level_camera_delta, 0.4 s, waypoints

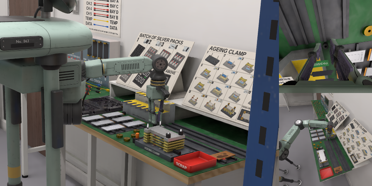R 95 582 1953, 0 100 0, -88 0 -47, 24. Base. Camera 1424, 1 23 97, 100 -4 0

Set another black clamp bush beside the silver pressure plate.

R499517500500500500500 B500500500
